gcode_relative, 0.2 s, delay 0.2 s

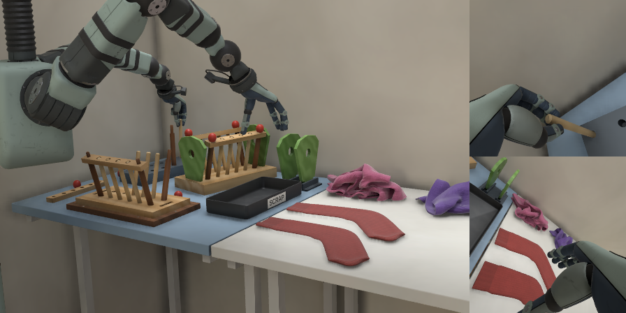R 542 -237 253, 0 0 -100, 100 1 0, 81, tips 13 -10 103, 18 89 104, 3 90 105, -11 90 102. L 663 520 157, 1 1 -100, -77 -63 -1, 3, tips 13 -29 104, 20 -48 105, 5 -41 104, -8 -34 52. Base. Camera -267 -1603 531, 46 86 -21, 88 -48 -4

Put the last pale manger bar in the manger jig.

T2 G91 G1 X-26.5 Y-18.2 Z17.4 A-0.2 B0.9 C0.0 S0.0
T2 M100 (ring) 0.0 -1.0 -1.0
